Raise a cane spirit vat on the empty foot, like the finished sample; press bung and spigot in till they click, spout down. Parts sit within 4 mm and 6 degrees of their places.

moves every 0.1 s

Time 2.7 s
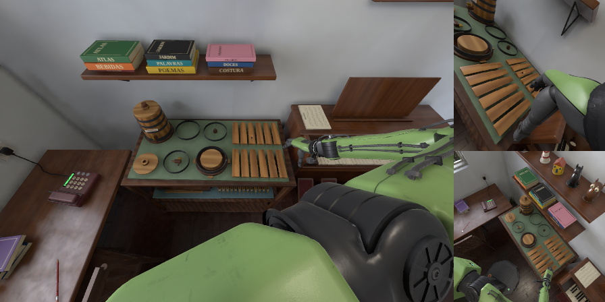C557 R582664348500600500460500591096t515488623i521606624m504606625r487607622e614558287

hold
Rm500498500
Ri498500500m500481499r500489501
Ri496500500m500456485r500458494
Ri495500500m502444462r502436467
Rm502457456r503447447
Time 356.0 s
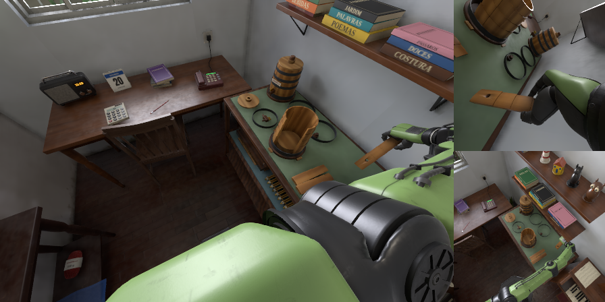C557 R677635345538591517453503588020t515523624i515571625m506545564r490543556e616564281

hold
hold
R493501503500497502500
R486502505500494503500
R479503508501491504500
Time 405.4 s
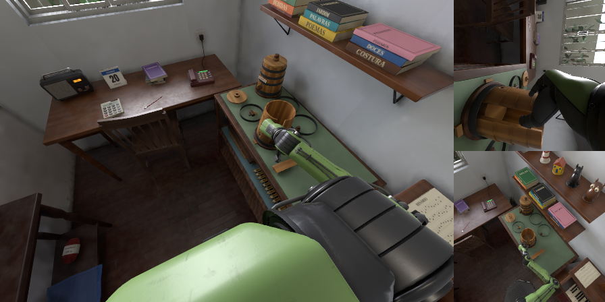C557 R557644370548565559424497565033t514514624i515580625m507544574r490540566e597607270

R537521478490512506500
R544520481491512504500
R547516483492513503500
R547512484493514503500
R544508485494515503500
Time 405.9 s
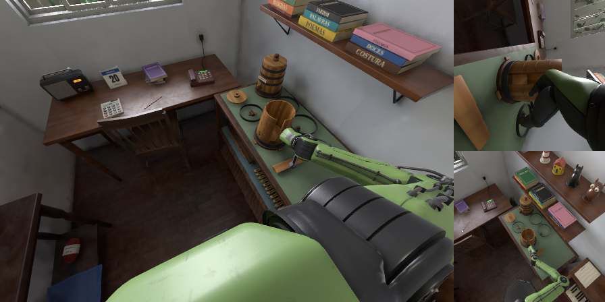C557 R582653360554576536442503582033t514514624i515580625m507544574r490540566e612585272

R540505486495516504500
R534503488496515504500
R527502491497513504500
R519501493498510503500
R512501495499508502500
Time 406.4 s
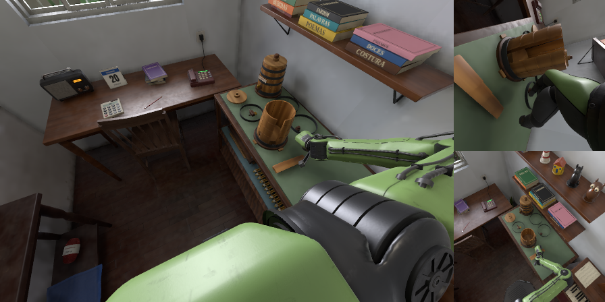C557 R597655354555581518463505593033t514514624i515580625m507544574r490540566e616564282

R507500497499505502500
hold
hold
hold
hold
hold
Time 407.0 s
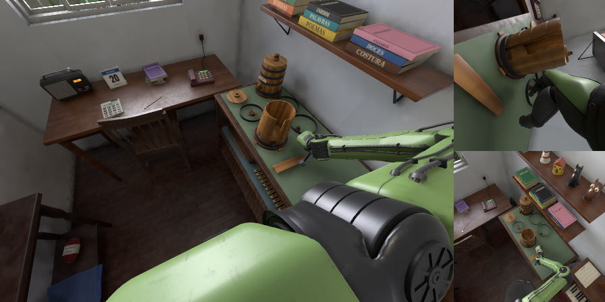C557 R598655354555582516465505594033t514514624i515580625m507544574r490540566e615559286

R501500500
hold
hold
R500500499
hold
hold
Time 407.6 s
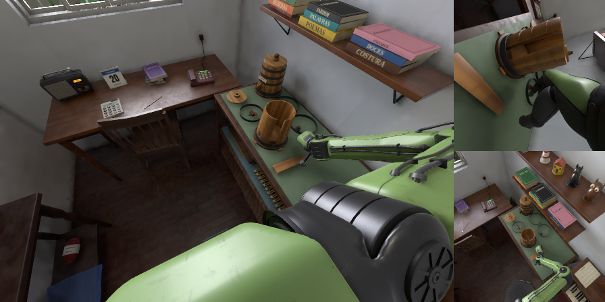C557 R598655354555582516465505594033t514514624i515580625m507544574r490540566e615559286

R500501500e500502500
R500507500e500508499
R500516500e501520495
R500523500e503534488
R500526500e503540484
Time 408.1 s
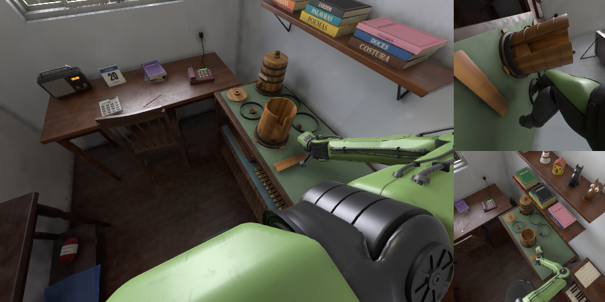C557 R599656353554582516465505594033t514514624i515580625m507544574r490540566e616562283

R499524500e501531492
R499523501e500527496
R499521502e500522499
R499519501e499513507
R499513500e496497520
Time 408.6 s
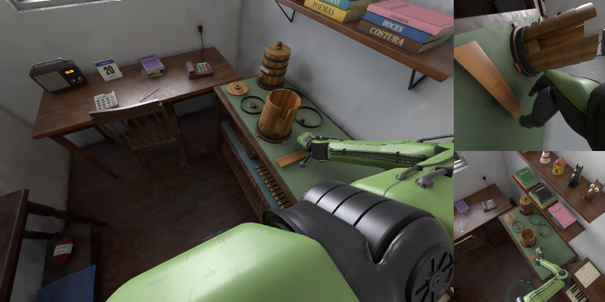C557 R598656354554582517465504594033t514514624i515580625m507544574r490540566e616564282

Re496493515
hold
hold
hold
hold
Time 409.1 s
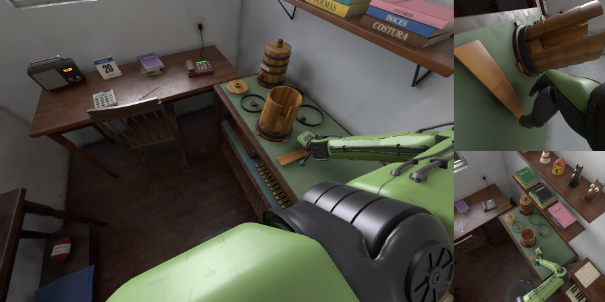C557 R598655354554582516465505594033t514514624i515580625m507544574r490540566e615559286

hold
hold
hold
R500502500500499500500t500504500i500496500
R500505500500498501500t501504500r500500499
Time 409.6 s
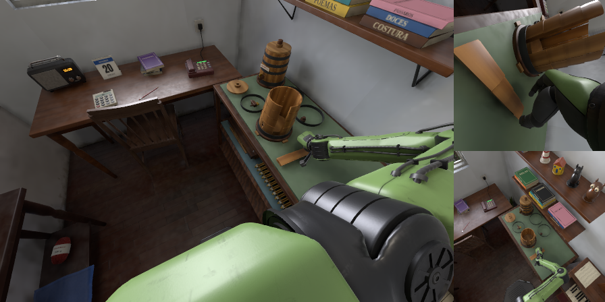C557 R598656354554582516465505593032t515514624i515579625m507544574r490540566e615560285

R500509500500498504500i500497500r500499500
R500511500499498506500t501505500i501495500r500500499
R501510500499499508500t500511499i501489499m500500497r500500498
R501509501498499508500t500502500i500496500m499500500r500501500
R501507501498499508500t499497500i499503500m500500501r500500501
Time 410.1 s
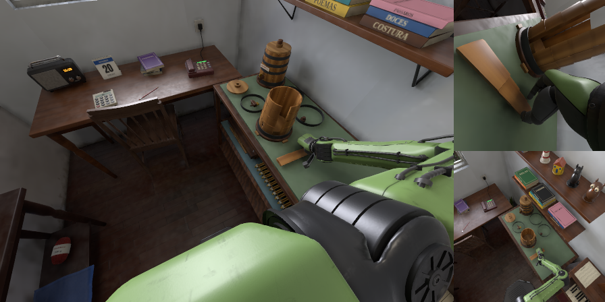C557 R598661354544588516461503592017t515524624i516569625m506544573r490540565e616564282

R501506501499499508500m500500502
R501504500499499508500
R501503500498500508500t500498500i500502500
R501503501498500507500
R501503501498500506500
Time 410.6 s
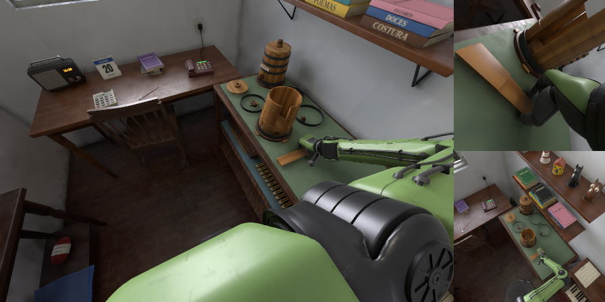C557 R598664354531594514460500592027t514518624i515576625m506544574r490540566e616563282

R501502500498500506500
R501501500498500505500
R501501499499500503500
R500501499500500502500
hold
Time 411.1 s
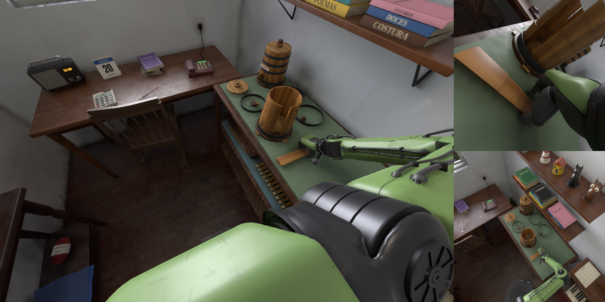C557 R599664354523597511461499592027t514517624i515576625m506544574r490540566e616562283

Rt502501501
hold
R501501499500500500500
Rt503501500
Rt502505500i500496500
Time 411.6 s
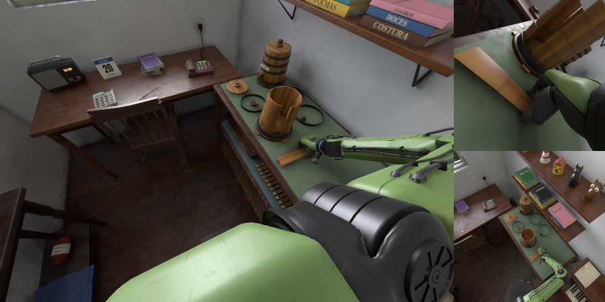C557 R599664354523597510461499592027t514518624i515576625m506544574r490540566e616561284

Rt501506500i500495500
Rt501505500
Rt501506500i500495500
Rt501503500i500498500
Rt502506499i501496499m500500498r500500498
Rm500500497r500500497
Rt502508499i501495499m500500497
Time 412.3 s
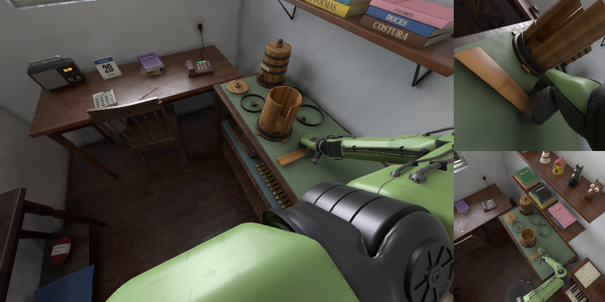C557 R599664354523597510461500592024t514519625i515572625m506544572r490540564e616561284

Ri500496500m500500497r500500497
hold
Rm500500497r500501498
hold
R501497500e501498497
R501490500e501491497
R500481500e500482500
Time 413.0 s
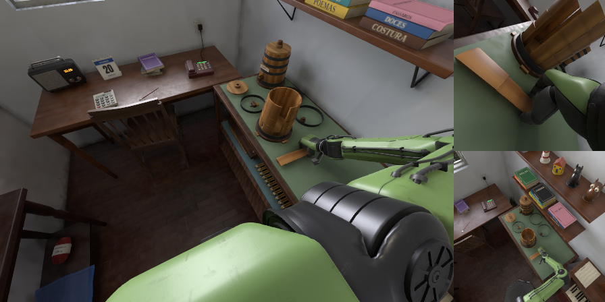C557 R599665354523597511461499592023t515521625i515572626m507544568r490541561e615562283

R499474499e499474504
R499470499e498470508
R500473499e498473506
R501474498e499476502
R501476497501500501500e500478500
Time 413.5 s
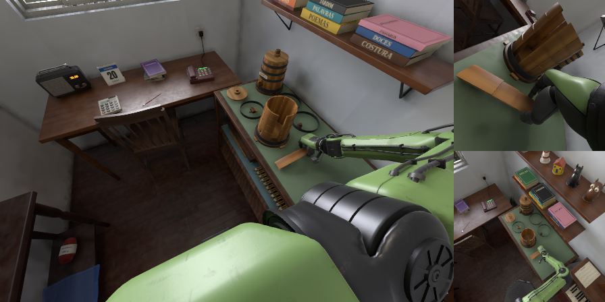C557 R599664354524597510461500592022t515521625i515572626m507544568r490541561e615560285

R501476497t500505499i501495499e500479499
R501479498e502484495
R500487498e502491493
hold
hold
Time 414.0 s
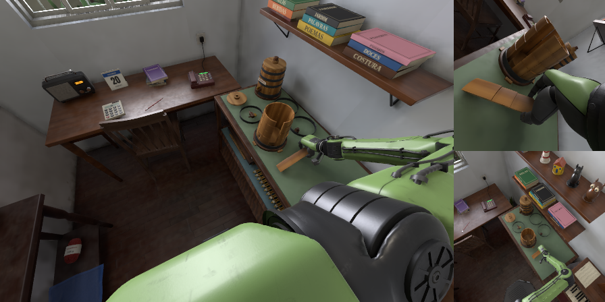C557 R599665354523597511461499592022t515521625i515572625m506544568r490541561e616562283

hold
hold
hold
Rt499507499i500493499
R500499500t499512498i501488498m500500499r500500499
R498498502500498500500t500518496i502482496m500501498r500501498
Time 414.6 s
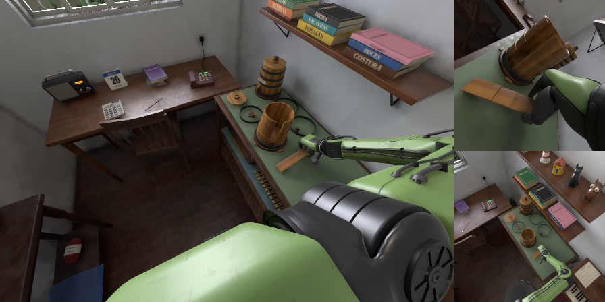C557 R599664354523597511461499592021t514521624i515572625m506544568r490541561e616562283

R496496503500496499500t501518496m500500497r500501497
R495495504499495499500t501519496i502482495m500500497
R493493505499493499500m500500497r500501497
R490492506498491498500m500501498
R487491507498489498500m500501498
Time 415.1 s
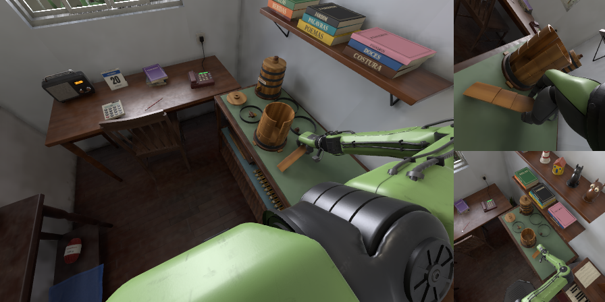C557 R595662356524596512450502587021t513522624i515571625m507544564r490543557e614557288

R484490507497487499500
R482490506497486500500
R482490505496485502500
R484490504496485504500
R485489504496487504500
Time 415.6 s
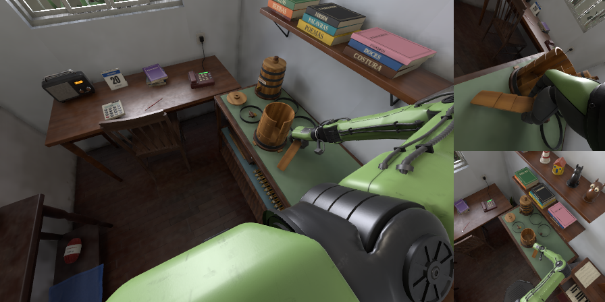C557 R586656359519598512429505570021t513522624i514570625m507545563r490543556e610550297

R486488505496488503500
R489488506497490502500
R493489507498492502500
R496491505498495501500
R499495503499497500500
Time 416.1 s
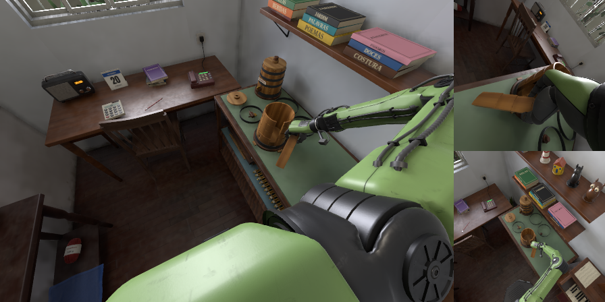C557 R581651363513599509418506556021t513522624i514570625m507545563r490543556e605545303

hold
R500499500
hold
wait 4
R497499499502497500500
R494498499504495500500
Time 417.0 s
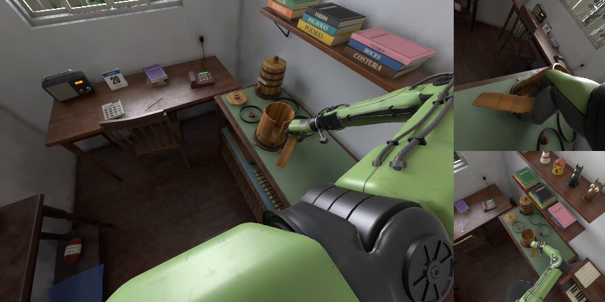C557 R581650363513599511416505554021t513522624i514570625m507545563r490543556e605545303

R491497500507493500500
R488495500509490500500
R486494502511488499500
R486492504513488498500
R485492504514489498500
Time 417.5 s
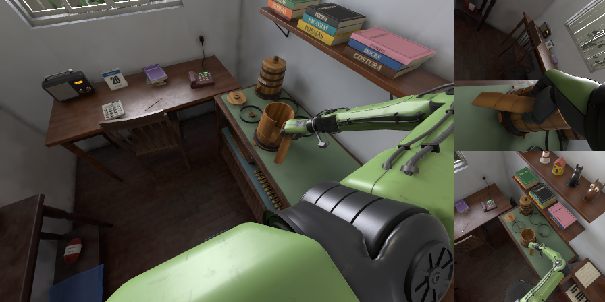C557 R574647365511595531407498538021t513522624i514570625m507545563r490543556e609548298

R485493504515489497500
R486493503515490497500
R485493502514490497500
R487494501513491497500
R489495502513492496500
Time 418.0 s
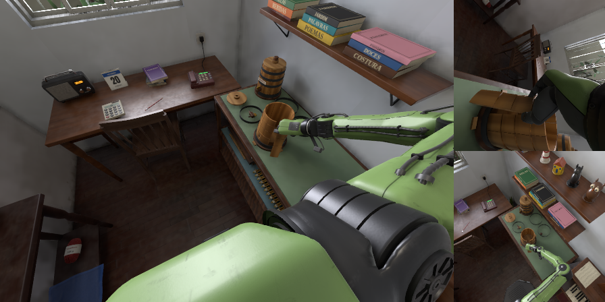C557 R566644367508582557402497518021t513522624i515570625m507545563r490543556e613555290

R492494505511494496500
R494492508509496497500
R495490509507497498500
R496491508506498498500
R498493506t503519496
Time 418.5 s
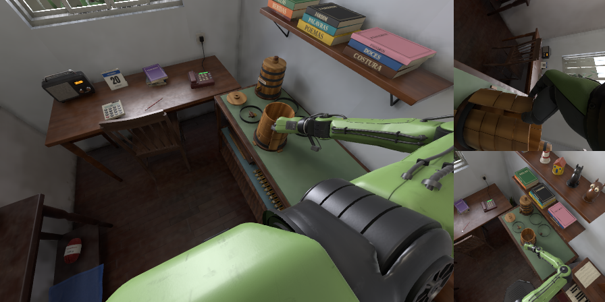C557 R563639372507571570401500510021t513522624i515570625m507545563r490543556e614559288

R499496503502500500500
R499498501501500500500
R500499500
hold
hold
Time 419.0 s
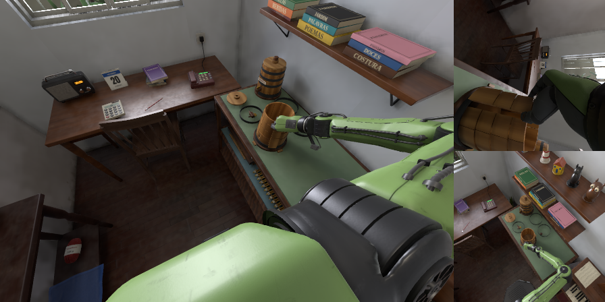C557 R563638373508570571401500510021t514522625i515570625m507545563r490543556e614559288

hold
hold
hold
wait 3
Rt501518495
hold
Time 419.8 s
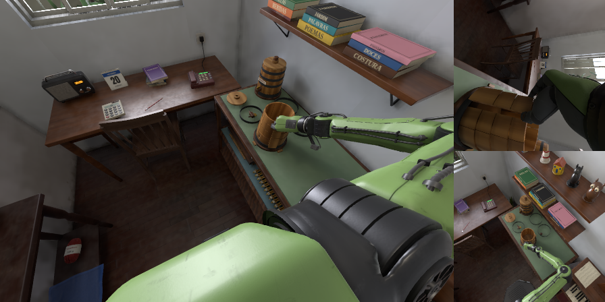C557 R563638373508570571401500510021t514522625i515570625m507545563r490543556e614559288

R500500500501500500500
R500500501502500499500
R501501502504499499500
R502502502506499499500
R503502503507499499500
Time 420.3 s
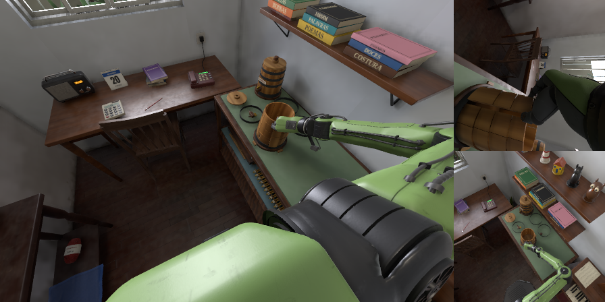C557 R563638374508566575400501509021t514522624i515570625m507545563r490543556e614563286

R502501504507500500500
R501502503506500500500
R500502502505500500500
R500502501504500500500
R500502501503500500500
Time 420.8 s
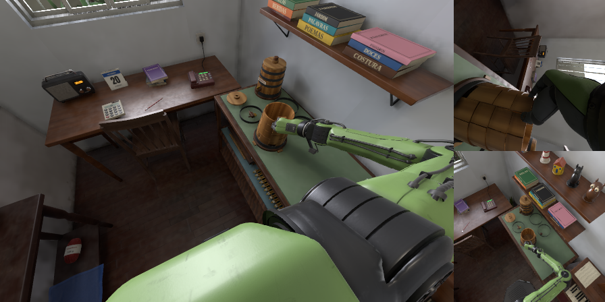C557 R564639375508557582400500509021t514522624i515570625m507545563r490543556e614571281

Rt500518496
R500500500
hold
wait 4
R500500500
R500501500501501500500
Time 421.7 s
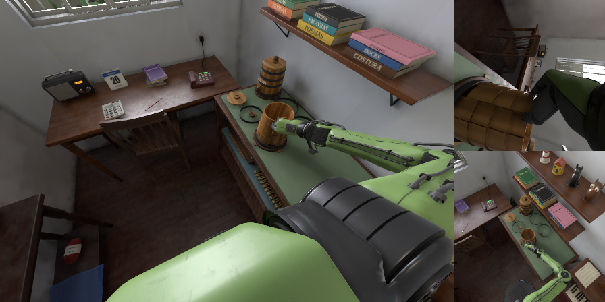C557 R564639376508556582400500509021t514522624i514570625m507545563r490543556e614573280

R500502500
R500504499502500500500
R500505498502500499500
R500505498502500499500
R499505498502500500500
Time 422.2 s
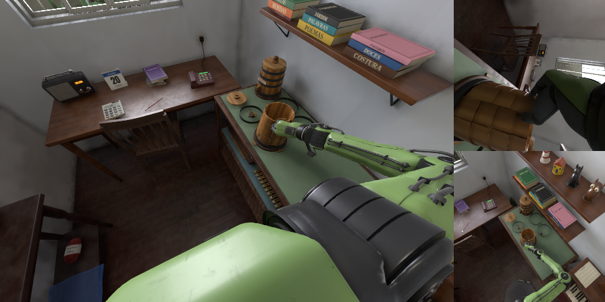C557 R565641375509554584400500510021t514522624i514570625m507545563r490543556e613577278

R499505498502500500500
R500505498502500500500
R500505498502500500500
R499506498502500500500
R500506498502500500500
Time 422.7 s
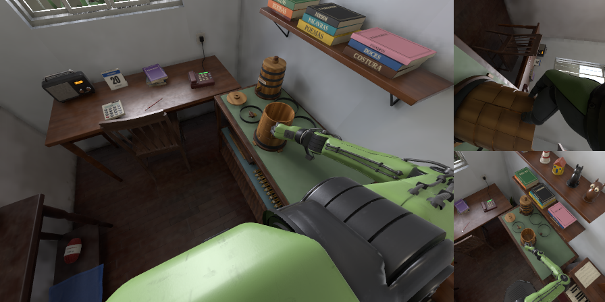C557 R564644374508550586400500510021t514522624i514570625m507545563r490543556e612583274

R500505498502500500500
R500505498
R499503499501501500500
R499501500
hold
